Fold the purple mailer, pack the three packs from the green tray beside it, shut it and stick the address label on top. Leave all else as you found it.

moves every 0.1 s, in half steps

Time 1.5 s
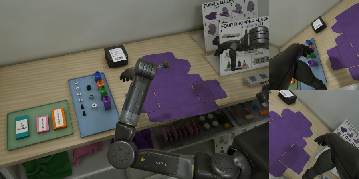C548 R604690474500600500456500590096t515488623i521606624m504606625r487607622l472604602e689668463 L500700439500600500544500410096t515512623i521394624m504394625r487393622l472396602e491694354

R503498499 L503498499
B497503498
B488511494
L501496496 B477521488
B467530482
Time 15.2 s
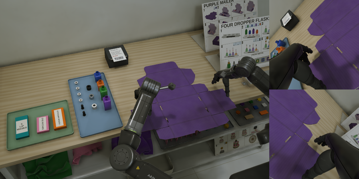C548 R611737475505599487462514591096t515488623i521604625m504606625r487607622l472604602e679716420 L514736443503599487522486403072t515512623i515394624m506456578r490461572l479462569e493708355

Lm500500496r500500497l500500494
Lr500500498l501500498
Lr500499496l501499498
hold
Lr500500498
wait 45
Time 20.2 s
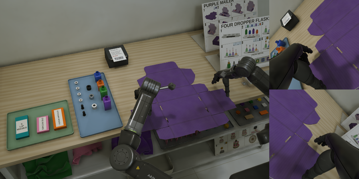C548 R611737475505599487462514591096t515488623i521604625m504606625r487607622l472604602e679716420 L514736443503599487522486403072t515512623i515394624m506456575r490460566l479461560e493708355

R497494510509490509500t500505502i500495501m500495500r500495500l500497502 L532498499504514500500
R490492522517480518500t500510502i500489501m500490500r500489500l500492504 L563498502507526499500e506504506
R489492528522474523500t500511501i500490500m500488500r500488500l500491505 L582498503509534500500
R489492528522472523500t500512500i500494499m500488500r500488500l501492504 L580496502509534500500
R492492528522474523500t500510500i500493499m500488500r500488500l501494503 L579500501507534499500
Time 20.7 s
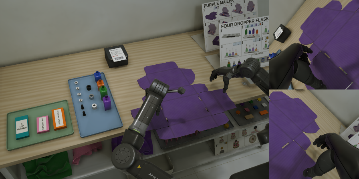C548 R609736480495600498448499586081t515498625i521592626m504595625r488595622l472596606e684720418 L526736444501600491504491400072t515512623i515394624m506456575r490460566l479461560e495709356

R490492527521474525500t500511500i500489500m500488500r500488500l501491502 L579500501508534498500
R490492527521474525500t500510500i500489500m500495500r500495500l500489502 L579498501508534498500
R492492528521474525500t500503500i500496500m500495500r500495500l500494501 L579498501510534498500
R493492526524474524500t500503500i500498500l500497500 L576508502510532498500
R493494526522476523500t500502500i500498500m500498500 L570522501508530498500
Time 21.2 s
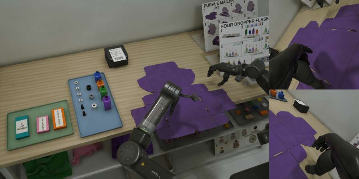C548 R605734489470594514432469566056t515511625i521582626m504582626r488582622l473584610e687725415 L549737445500600499471499404072t515512623i515394624m506456575r490460566l479461560e500713361

R493496526522476523500t500513498i500492499m500497499 L552550501505520498500
R493498526521474525500t500500499i500499500m500499500 L534572500e512532499
R493506521522474523500t500499500 L514568499e507528495
R492510519522474523500i500504500 L504544497502500501500
R495518513522474523500 L500518496510500503500
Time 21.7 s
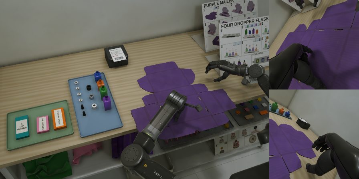C548 R603734496448583521429444542051t515514624i521580626m504580625r488581622l473583609e683731413 L557751446500600502463502407072t515512623i515394624m506456575r490460566l479461560e502720360

R496526507522474523500 L502506492520500506500
R493546501519478519500 L500500491525500509500
R490556497514484512500 L500502491525500509500
R492542498508492506500 L499502493516500504500
R496514498
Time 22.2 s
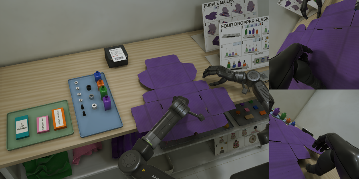C548 R601744497433571521432430523052t515514624i521580625m504580625r488581622l473583609e674737412 L557752446494598518462515409073t515513623i515394623m506456575r490460566l479461560e500723356

hold
Lt501499500
hold
hold
L498502499t501498501
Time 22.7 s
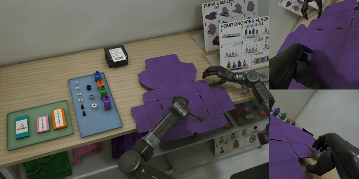C548 R601745497433571522433429522052t515514624i521580625m504580625r488581622l473583609e674737411 L557752445494598519462515409073t515513622i515394623m506456575r490460566l479461560e500723356

R498496499
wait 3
Lt501498501
hold
hold
Lt501497501i500501501
hold
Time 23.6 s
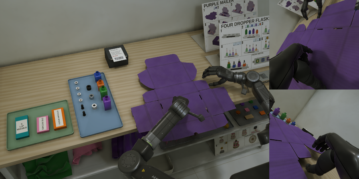C548 R601745497433571522433429522052t515514624i521580625m504580625r488581622l473583609e674737412 L557752445494598519462515409073t515513623i515394624m506456575r490460566l479461560e500723356

hold
R472498489
R446500482 L498504499
R452496483 L497510501491500495500t502497501
R479490493 L496518503480500491500i501498499
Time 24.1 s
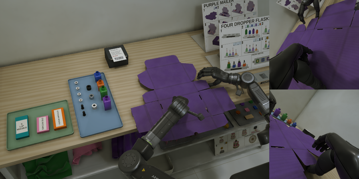C548 R593745495433571522433429522053t514513624i521580625m504580625r488581622l473583609e671738411 L557752446496599515462512408072t515513623i515396624m506456575r490460566l479461560e500723357

R493486496 L495524504473500490500i501497499
R491484495 L495528504472500492500
R481468492 L497528501482500495500
R467450489e501484512 Lt502495502i501496499
R451448485 Lt502494502
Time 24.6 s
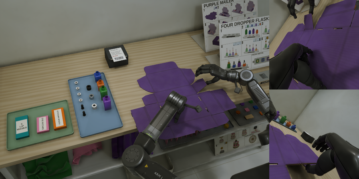C548 R588737493433571522433429522053t515512624i521580625m504580625r488581622l473583609e670737412 L557753446501600501462501407073t515514622i515395624m506456575r490460566l479461560e503720361

R442460481
R433478478 Lt502494502
R431494477t501502500 Lt502494502i501497499
R434514479 Lt502493502
R441528480 L497524496498498499500i501497499
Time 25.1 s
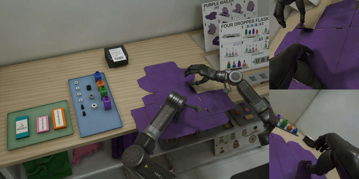C548 R571736487433571522433429522053t515513624i521580625m504580625r488581622l473583609e664736413 L557753446501600500462501407073t515514622i515395624m506456575r490460566l479461560e503720361

R449544482t501502500 Li501497499
R460550485t501502500
R477536492 Lt502492502
R497508501
R527462510 Li500497498
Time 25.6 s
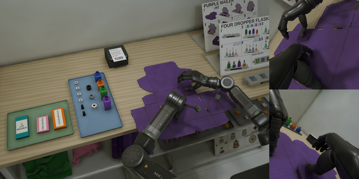C548 R565743485433571522433429522050t516515624i521580625m504580625r488581622l473583609e658740411 L557753446501600500463500407073t515514622i516394624m506456575r490460566l479461560e503720361

R555428516t500499500
R584424520e562470520 Li500498499
R600446517498500499500t499498500 Lt502494501i499500500
R605466504497504496500 L499524497500500500500t501494501i500503501
R593482479496506491500 L499520497i500505502
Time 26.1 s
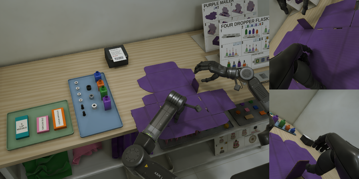C548 R585729489434571522432430523052t515514624i521580625m504580626r488581622l473583609e673735413 L557753446501600500462500407074t515514622i515393623m506456575r490460566l479461560e503720361

R563502441495508488500 L497500496i500507502
R531512408495510488500 L498482499500502500500i500509503
R511520386495510488500 L501478512503514499500t501495501i500510503
R508514379497508489500 L506482523503526499500t500500501
R507516381494508490500 L507492529503534499500t499502500i500496499
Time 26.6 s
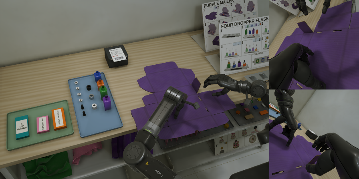C548 R596733464445579525427439532052t515513624i521580625m504580626r488581622l473583609e696739403 L558750450501600500451500413064t516509624i515403626m506456575r490460566l479461560e504719363

R507518381494508490500 L507496533503538499500t499504500i500492498
R509520382 L504498534502536501500i500492498
R510520383 L504498534502536501500
R510520383 L505496532502536501500
R508526387 L505500530503534499500
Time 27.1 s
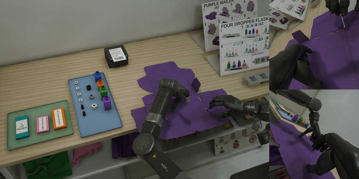C548 R598739434448582525427442536052t515513624i521580625m504580626r488581622l473583609e708743390 L559750459501600501426501433072t515512623i515394624m506456575r490460566l479461560e513716371

R493550412 L504522518503522499500
R473576445 L501542507
R447574490 L498536499500502500500
R434546526
R447500531499498497500 L493524496
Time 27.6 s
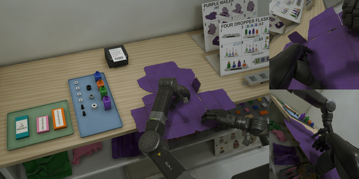C548 R589753428448582525426443536053t515512624i521580625m504580626r488581622l473583609e701754382 L560753461501600501421501439075t515515622i515394623m506456575r490460566l479461560e519716374

R472460514498498495500 Lt501496501
R485438510498496495500 Li501500500
R482436517499494493500t499506500 Lt500495502
R479440527503492490500t499508500 Lt501494502
R475446534507490488500t499510500 Li501501501
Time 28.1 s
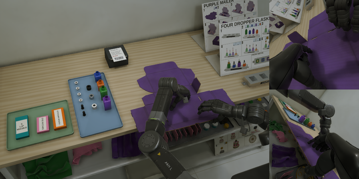C548 R585741432452585522422447533059t516507624i521580625m504580626r488581622l473583609e693749395 L560753461500600501421501439075t515515622i515394623m506456575r490460566l479461560e519716375

R474458540510488485500t499511500 Lt501493502
R471466546515486485500t498512500 Lt501493502
R473480551516486488500t498512500 Lt501492502
R473492554518484492500t498513499 Li502502501
R477508551520484492500
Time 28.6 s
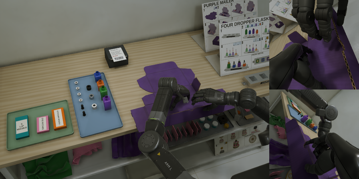C548 R578736444459587528413454516052t517514625i521580625m504580626r488581622l473583609e685740407 L560753461500600501421501439074t515514622i515394623m506456575r490460566l479461560e518716375

R480518546521484495500t496510499 Lt501491503
R487516532513490498500 Lt501491502
Rt495504499 Lt501492502
R500500504502498501500t496501500 Lt500493501i501503501
Rt496499500 Lt500494501
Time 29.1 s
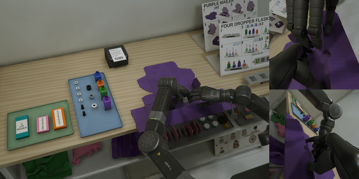C548 R576738449459586531411455507045t515521624i521580625m504580626r488581622l473583609e683738409 L559753461500600501421500438074t515513622i516393623m506456575r490460566l479461560e518716375

Rt496497500
Rt496495500 Li500503501
Rt496494500 L497524496
R501500503t496493500 Lt500493501i500503501
Rt496492500
Rt497492500
Rt497492500 Lt499493502
Li500504501
Rt498493501
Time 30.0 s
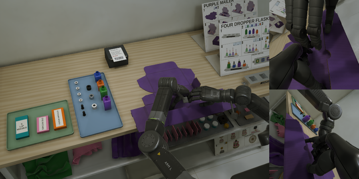C548 R576738449459585532411455507051t514515624i521580625m504580626r488581622l473583609e683738409 L560753461500600501421501439075t515515621i515395624m506456575r490460566l479461560e519716375

hold
Rt499494501 Li501502501
hold
Lt500493502
Rt500495500
Li501503501
hold
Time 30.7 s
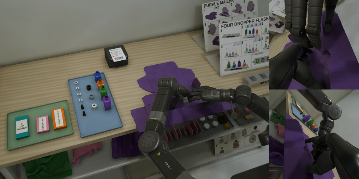C548 R576737449459585532411455506053t514512625i521580625m504580626r488581622l473583609e683738409 L560753461500600501421501438074t515514622i515394624m506456575r490460566l479461560e519716375

Lt499493501
Rt500496499
hold
hold
Rt500497500
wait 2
Rt500498501
hold
Rt501498501
hold
Rt501498500
hold
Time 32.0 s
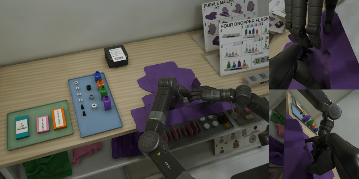C548 R576737449459585532411455506053t515513625i521580625m504580626r488581622l473583609e683738409 L560753461500600501421501438074t515515622i515395624m506456575r490460566l479461560e519716375

R505502496
R522492471494494508500 Li500502500
R544484447487488516500
R563484436483486518500t500499500 Lt498493501
R576492443483486518500t499500500
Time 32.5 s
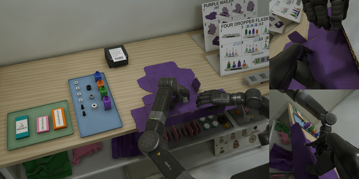C548 R585735439449583521416447504054t516511625i521580625m504580626r488581622l473583609e693739404 L560753461500600501421501439074t515515621i515395624m506456575r490460566l479461560e519716375

R585502459482486520500t499501500 Li501501500
R590512480482484520500t499502500 Lt498493502
R592518506483484518500 Li501500500
R583518531484486517500 Li500499499
R545512556489490512500 Lt498492502
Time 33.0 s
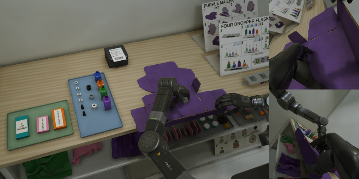C548 R607738439434575503425434503053t515513625i521580625m504580626r488581622l473583609e711740391 L560753461500600501421501438075t515515621i515395624m506456575r490460566l479461560e518716374

R501504571
R465498574 Li501497499
R445498564 Li501497498
R430500542
R418500522
